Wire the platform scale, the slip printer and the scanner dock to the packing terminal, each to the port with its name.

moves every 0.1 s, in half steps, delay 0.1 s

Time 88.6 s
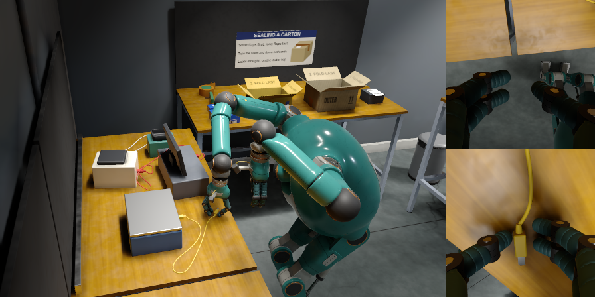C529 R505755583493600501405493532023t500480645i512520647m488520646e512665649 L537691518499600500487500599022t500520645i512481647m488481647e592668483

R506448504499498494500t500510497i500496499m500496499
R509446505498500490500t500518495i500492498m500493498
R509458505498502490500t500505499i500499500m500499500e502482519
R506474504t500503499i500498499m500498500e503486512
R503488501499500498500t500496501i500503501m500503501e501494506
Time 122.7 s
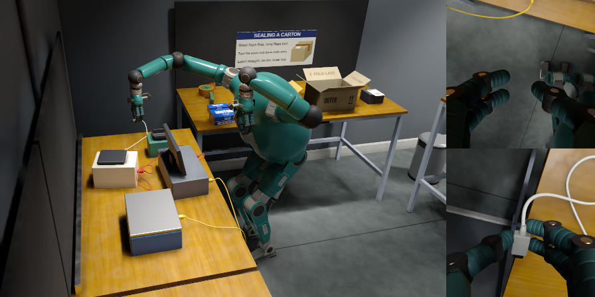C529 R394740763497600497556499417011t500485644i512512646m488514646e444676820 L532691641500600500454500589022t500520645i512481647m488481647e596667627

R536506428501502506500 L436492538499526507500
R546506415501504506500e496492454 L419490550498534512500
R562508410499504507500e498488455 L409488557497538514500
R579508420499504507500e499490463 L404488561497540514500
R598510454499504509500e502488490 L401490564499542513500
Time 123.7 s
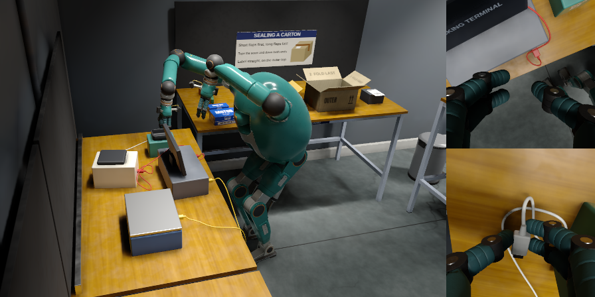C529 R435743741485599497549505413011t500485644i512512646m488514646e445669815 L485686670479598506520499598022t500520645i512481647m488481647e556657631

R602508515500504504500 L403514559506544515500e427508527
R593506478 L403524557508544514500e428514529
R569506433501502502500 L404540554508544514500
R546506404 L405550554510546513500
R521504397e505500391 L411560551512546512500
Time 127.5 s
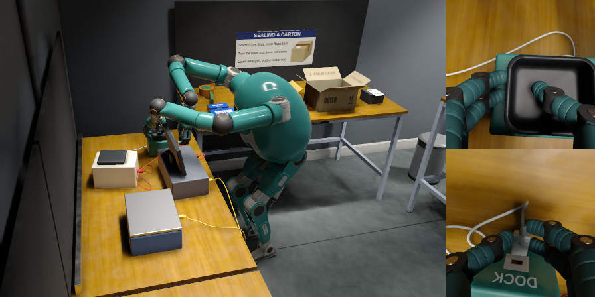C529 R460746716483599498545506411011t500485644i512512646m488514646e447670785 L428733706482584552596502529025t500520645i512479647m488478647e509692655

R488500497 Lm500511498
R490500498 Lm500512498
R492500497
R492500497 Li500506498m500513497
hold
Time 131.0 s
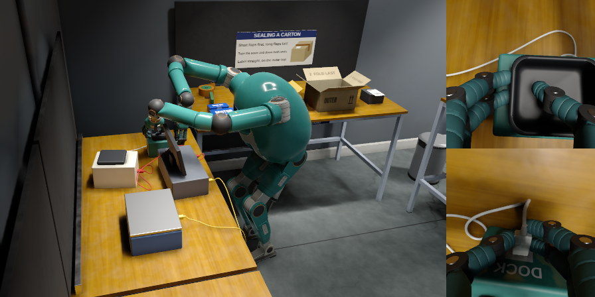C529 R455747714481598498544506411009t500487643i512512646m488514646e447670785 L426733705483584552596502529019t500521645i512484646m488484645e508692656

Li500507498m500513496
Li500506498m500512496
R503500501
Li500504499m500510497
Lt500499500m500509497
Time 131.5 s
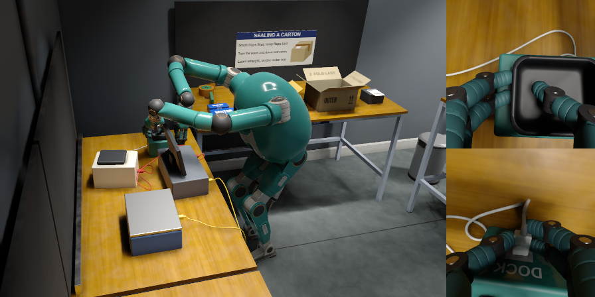C529 R455747715481598498545507411009t500487643i512511646m488514646e447670785 L426733705483584552596501529018t500520645i512485646m488485645e508692656

Li500503499
L506508499i500502499m500507498
hold
Li500501500m500506499
Li500500501m500505499
Lm500504499
Li500499500m500503499
Lm500502500
Lt500501500i500499500m500502500
Li500498500m500501500
hold
Lm500500501
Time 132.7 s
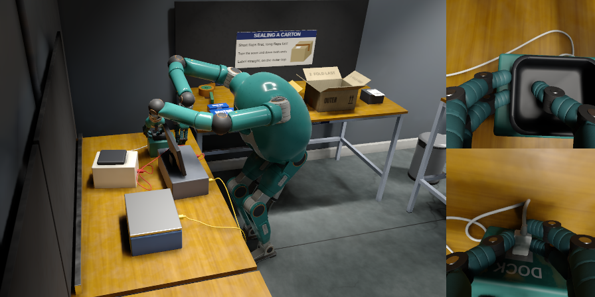C529 R455747715481598498545507411009t500487643i512512646m488514646e447670785 L427733706484584552596501528020t500521645i512482646m488484645e508692656

Lm500499501
Rt500526485i500479489m500476488 L501508497
Rt500517492i500487494m500485493 L497504497m500498501
Rt500500499i500501499m500499498 L494498496
Rt500491502i500509501m500507501 L496488495m500497501
R497500499t500490502i500510501m500507501 L498478496m500497501e501480502
Rt500490502i500510501m500507501 L501468497
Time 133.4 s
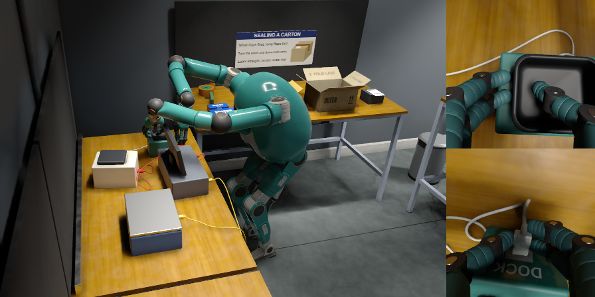C529 R455747715481598498545507411014t500485644i512514646m488516646e447670785 L426732705484584552596500529021t500521645i512481646m488483646e507692657

R500494500t500500501i500502501m500499500 L503462497500498500500m500499500
R500474500i500498500 L505456496497490499500
R500446500t500504500i500496500 L510444493495482498500
R498418501501498497500 L526428484493474494500
R489404505 L545422474491466493500
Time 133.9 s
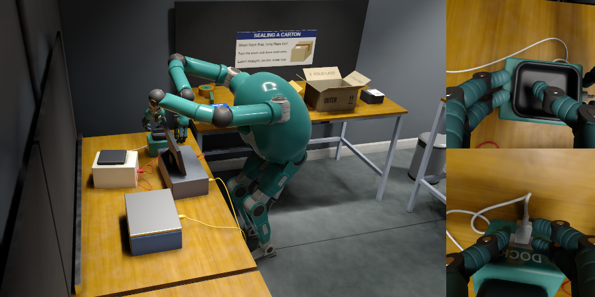C529 R455740715481598498545507411022t500480646i512520647m488519646e448667786 L428721704481585549593500535022t500521645i512481646m488481647e509684656

R462408514500498496500 L567422463488458492500
R435428526501496493500e501480543 L580426453490456491500
R410462539503494492500e494498546 L585434450489456490500
R397488544503494492500e489514546 L586442448488456488500
R392500547501494491500e488520538 L590446446491454489500
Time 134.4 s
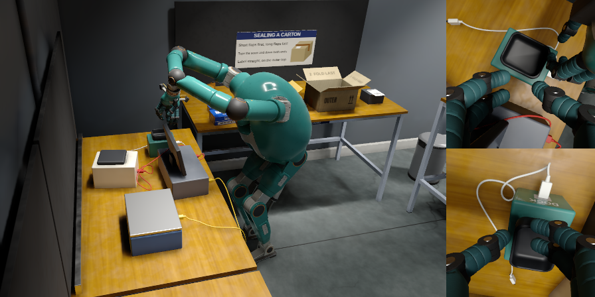C529 R439719722487599498549505413021t500481646i512518647m488518646e448662798 L449698691472592529570499571022t500521645i512481646m488481647e530665641

R394506548501494493500 L594458445494456487500
R393510546501494493500 L597466441496456485500
R397524544503494492500 L598478440496456485500e580480472
R401542543501494493500 L600488440497456484500e585484474
R412556538502494495500 L599496438499458483500
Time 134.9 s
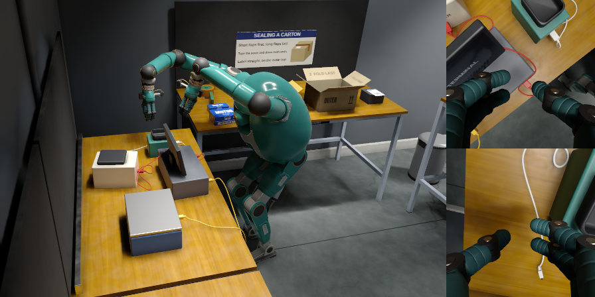C529 R412722734495600499553502415021t500481646i512518647m488518646e445668802 L473690677474596513538498593022t500521645i512481646m488481647e548658634

R419564535502496495500 L599498438499458483500
R431562527501496497500 L599500438500460485500
R449548522 L599500438498458486500
R467530514500498500500 L600498440499458483500
R485516506 L602498439499458483500
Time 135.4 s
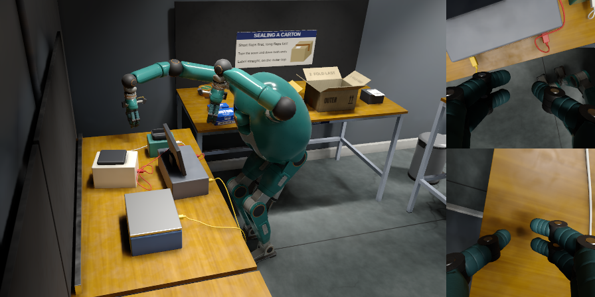C529 R391738743499600500557500418021t500481646i512518647m488518646e442680797 L501689660484599504498496600022t500521645i512481646m488481647e571660627

R496504500500500500500 L598500438500460485500
L590502442498462486500
L577504452499466487500
L555508466501476491500
L533510479499484494500
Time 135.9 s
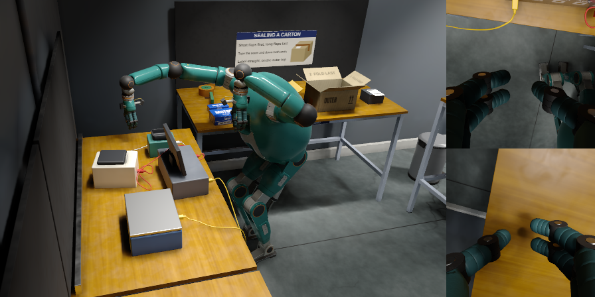C529 R389740743500600500557500418021t500481646i512518647m488518646e442681796 L527689644497600500461499592022t500521645i512481646m488481647e592666627

L511506491
L501502497
hold
hold
B502500502
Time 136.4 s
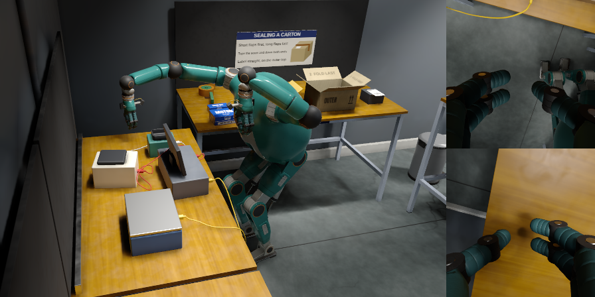C529 R389740743500600500557500418021t500481646i512518647m488518646e442681796 L532691642500600500454500589022t500521645i512481646m488481647e595668627

B512503512
R500502500 B527507528
L495504493 B540510541
B546512546
B543511542
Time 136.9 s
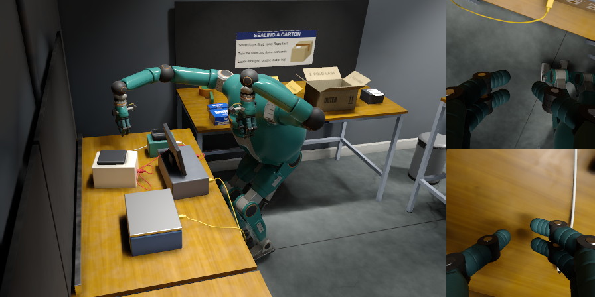C529 R382740718500600500564500424021t500481646i512518647m488518646e432681780 L533691630500600500446500584022t500521645i512481646m488481647e598667623

B531508532
B514504515
hold
hold
hold
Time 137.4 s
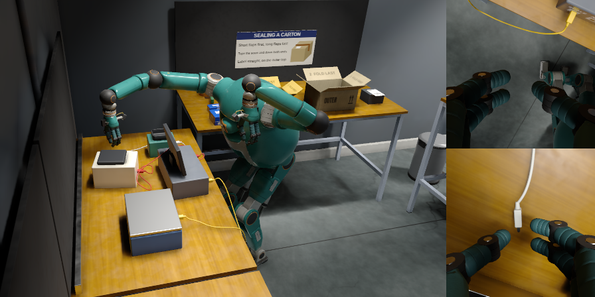C529 R378740696500600500570500429021t500481646i512518647m488518646e421681756 L536691620500600500440500580022t500521645i512481646m488481647e600668616

hold
hold
hold
hold
hold
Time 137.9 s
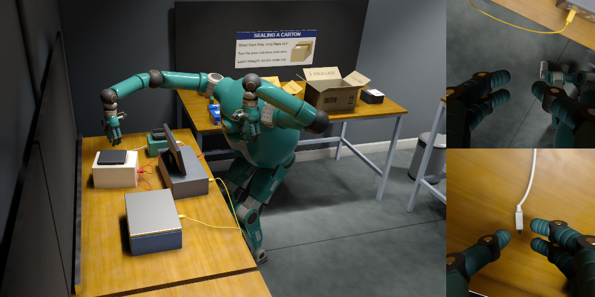C529 R378740696500600500570500429021t500481646i512518647m488518646e421681757 L536691620500600500440500580022t500521645i512481646m488481647e600667616

R499508498
R497516499
R497512499
hold
hold
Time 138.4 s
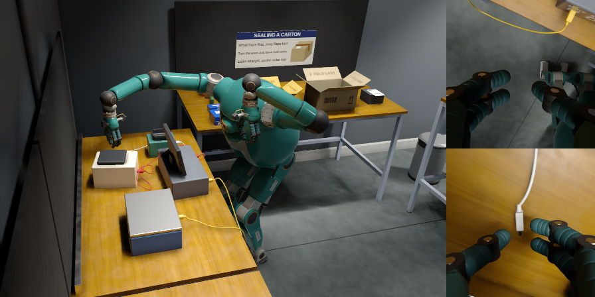C529 R377742696500600500570500429021t500481646i512518647m488518646e421683757 L535691620500600500440500580022t500521645i512481646m488481647e600668616

hold
R501508502494500496500t500501500i500499500
R499518507488500492500t500505498i500496499m500497499
R497526512483502490500t500504500i500497500m500497500
R497530512478502490500t500503499i500498499
R498530512476502489500t500506498i500495499m500495499
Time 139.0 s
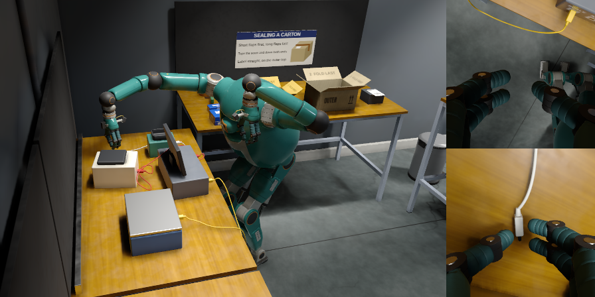C529 R377746697505599489569489429014t500484645i512515646m488516646e419685761 L535691620500600500440500580022t500521645i512481646m488481647e600668616

R496528511478502490500t500501500i500499500m500499500
R497528508486502493500t500504499i500496499m500497499
R500524504492500497500t500499501i500501500m500500501
R501514502t500504499i500496499m500496499
Rt500497501i500502501m500501501
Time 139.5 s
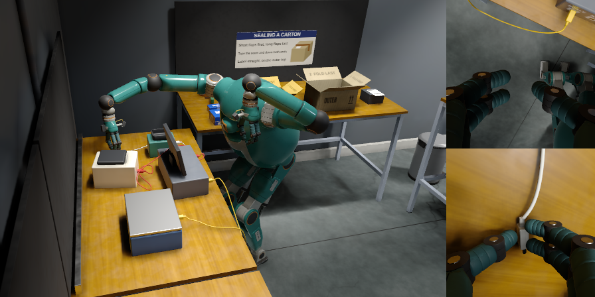C529 R377752699511596475567474431008t500488644i512513645m488513646e417691770 L536691620500600500440500580022t500521645i512481646m488481647e600667616

R503510497506500498500
R506512493508500499500t500495502i500505502m500504502
R508512492510498498500t500497501i500505502m500504502
R506512493512498497500
R507508491516498502500i500501500
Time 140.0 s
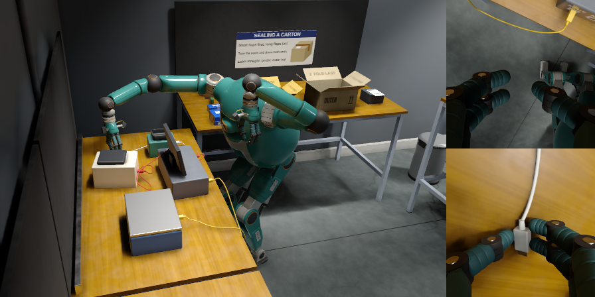C529 R378754698513597480568476430016t500484646i512517647m488517647e418692767 L536691620500600500440500580022t500521645i512481646m488481647e600668616

R509508490520498507500t500499500i500499499
R509510490521498508500
R507510491519500509500
R506512493514500507500m500498500
R505512496508500503500t500503500i500496500m500495499
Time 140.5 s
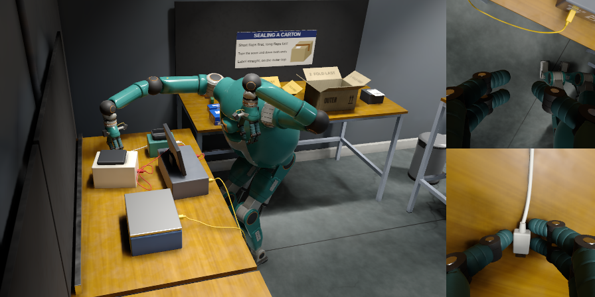C529 R379755696507600496569492428017t500483645i512516647m488517647e420691758 L536691620500600500440500580022t500521645i512481646m488481647e600667616

Rt500503499i500497499
R502512499t500508497i500494498m500493497
Rt500512495i500492496m500490496e501498497
Rt500512496
hold
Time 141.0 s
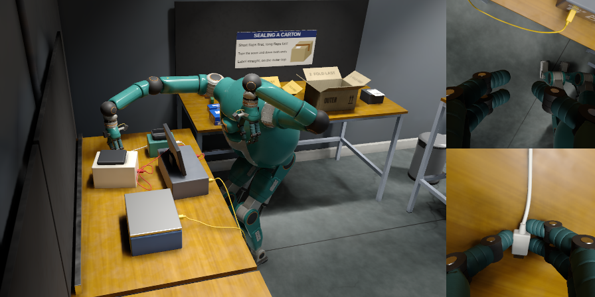C529 R380755695506600498569495428011t500485644i512512645m488514646e420690756 L536691620500600500440500580022t500521645i512481646m488481647e600668616

hold
Ri500493498
hold
hold
hold
hold
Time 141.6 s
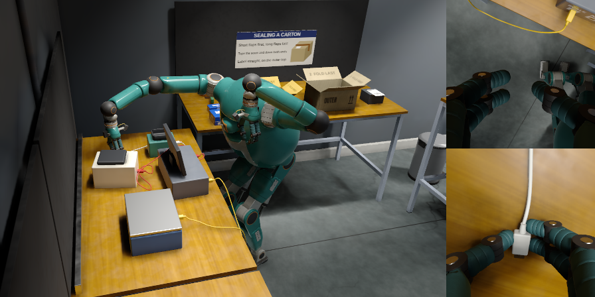C529 R380755695506600498569495428011t500486644i512512646m488514646e420690756 L536691620500600500440500580022t500521645i512481646m488481647e600668616

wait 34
R504486500
R511462504
R523434518501500502500
R539426535501502502500
R554442555501506502500e494452587 Le499500498
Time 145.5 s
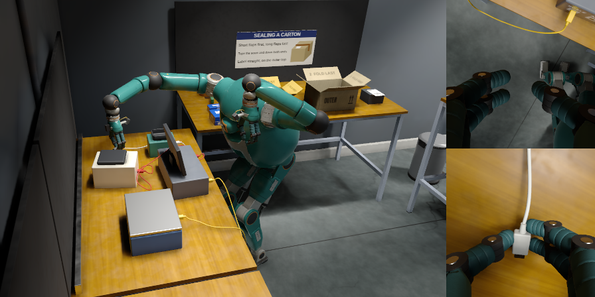C529 R384745698505600499569495428011t500486645i512513646m488515646e419685761 L535691620500600500440500580022t500521645i512481646m488481647e600668616

R565464570501508502500e498458601
R571476580501508502500e505466607
R576480587503508501500
R582480589503508501500
R583478586503508501500
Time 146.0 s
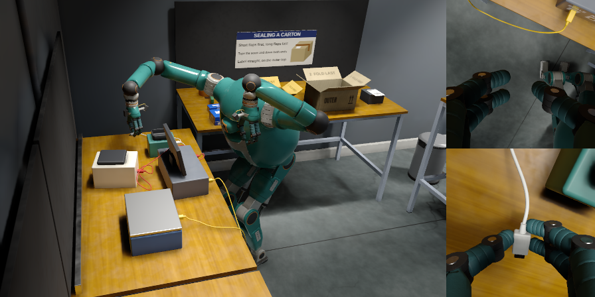C529 R403736719502600499564498423011t500486645i512513646m488515646e420674788 L535691620500600500440500580022t500521645i512481646m488481647e600668616

R588478578504510498500
R594478566505510496500e527484567
R603480547509512490500e519482540
R610482527511514484500e508486509
R612484502512514482500e497486477 L489508500500508500500
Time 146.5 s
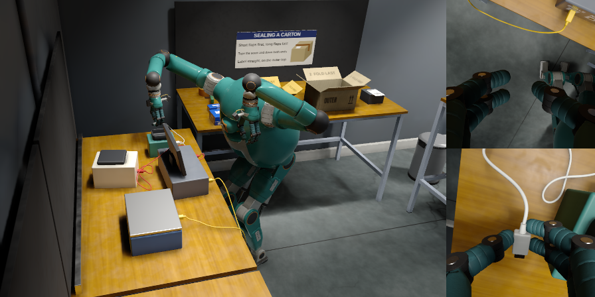C529 R429730736506600503556499417011t500486645i512513646m488515646e426670809 L536691620500600500440500580022t500521645i512481646m488481647e600668616

R613486480514512481500 L475518502501518502500
R608490458511510484500 L459528505500530504500
R598494438506508489500 L446536506501540506500
R585496420502504495500e486484386 L433544507501548506500
R575500407500502500500e496480373 L423550509501556508500e458494488
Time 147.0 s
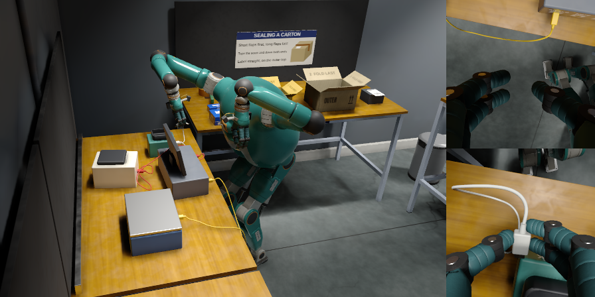C529 R459727727519598510548500412011t500486644i512513646m488515646e423666794 L525698621497600501463498593022t500521645i512481646m488481647e596668614

R566500400499502503500e508482371 L419552509501558508500
R561500398497500503500e517486377 L421550508501558508500
R558502397495500504500e529490379 L421552510501558508500
R557502395494500507500e537492384 L421552510502558510500
R556502393494500511500e550490387 L423552509502558510500
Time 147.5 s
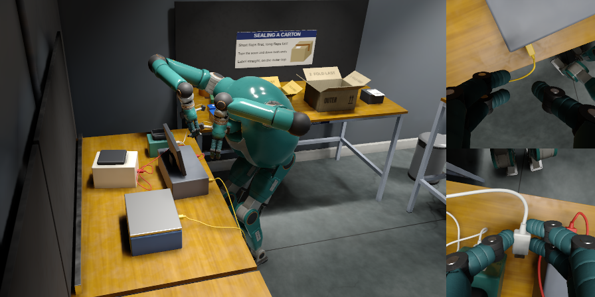C529 R477727699516598509547501412011t500486644i512513646m488515647e426662758 L503712624491599506518496598022t500521645i512481646m488481647e581668610

R555502394493500514500e562488391 L430552508501554508500
R552504397493500518500e570488400 L444546507501546506500
R551506400492500521500e579492405 L457540506501536506500
R544518405492500521500e579502416 L473534503500526504500
R535532413491498519500e577510426 L487526501500516504500
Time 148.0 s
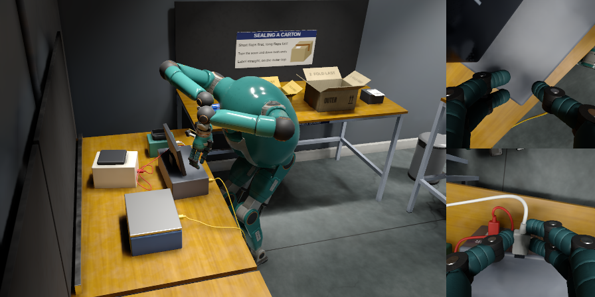C529 R491729670500600504547504412011t500486644i512513646m488515647e445659728 L487725625489599512558497581022t500521645i512481646m488481647e567672608

R520552441494498516500e555520446 L496532502501510502500
R508564473494500511500e526524469 L501542502501510502500
R501564491494500507500 L503542503
R497550499496500506500 L505532502500502500500
R498530501 L505522502
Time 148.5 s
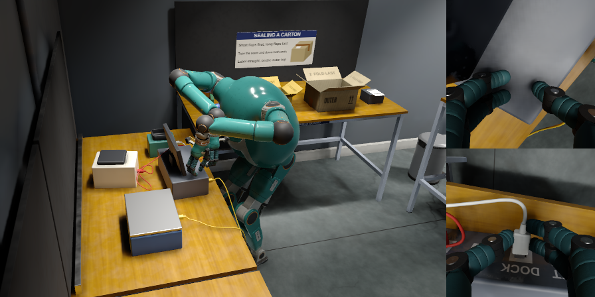C529 R495743659488599499547505412011t500486644i512513646m488515647e457665715 L486733625488598512565499576022t500521645i512481646m488482645e566676607

hold
R499502498 Lt500497499i500502499
Lt500490497i500507498m500504500
Lt500484494i500512496m500509498
Lt500484494i500512496m500511498
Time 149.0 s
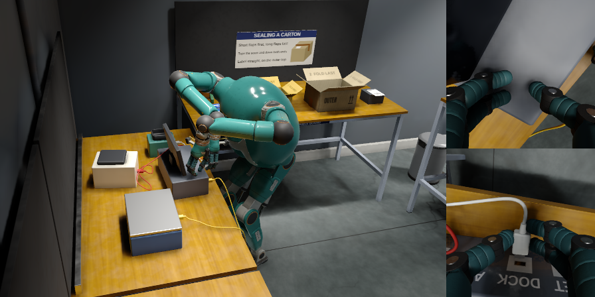C529 R495746659487599499547505412011t500486644i512513646m488515647e458667714 L485734626487598512566500575014t500515643i512485645m488483644e566676607

Lt500508503i500494502m500497503
R494500496 Lt500514505m500495504
R488500492499500503500 Lm500494505
R486502493 Lm500494505
R489502494 L508518499t500505502m500494505
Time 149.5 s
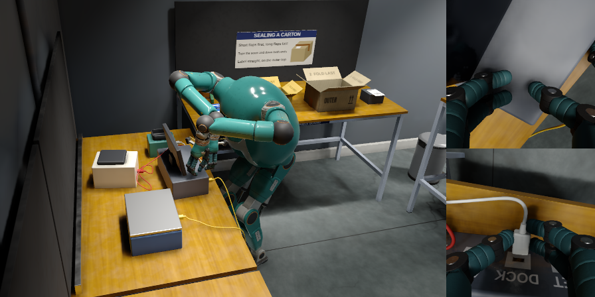C529 R493746658486599499547505412011t500486644i512513646m488515647e457667714 L485734626487598512566500575017t500518644i512482646m488484644e566676607

R491500495 Lm500493505
R493500494 Lt500503501
Lm500492505
Lm500491504
Lt500499500m500491505
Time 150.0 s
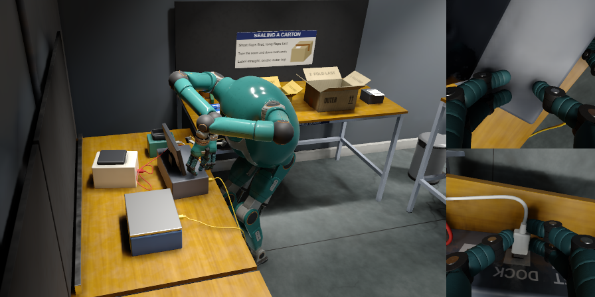C529 R492746657486599499546505412011t500486645i512513646m488514647e457667714 L485733626487598512566500575022t500522646i512481646m488483646e566676607

Rt500511495i500492497m500490496
Lm500491504
Lm500490504
R502500499
R505500502501498497500 Lm500490504
R503500501505496491500
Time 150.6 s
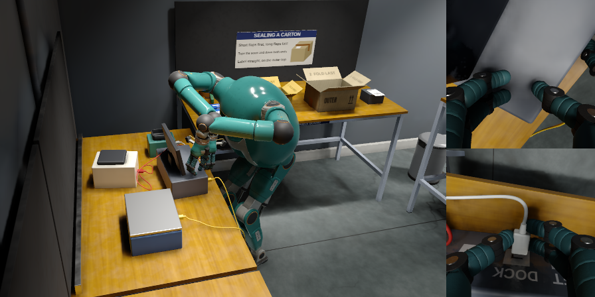C529 R492746658486599499546505412011t500486644i512512646m488514646e457667715 L485733627486598512566500575021t500520646i512481646m488482647e566676607

R497500499504496489500 Lm500490504
R494500496
R494500496 Lm500489504
R494502496502500499500
R496502495
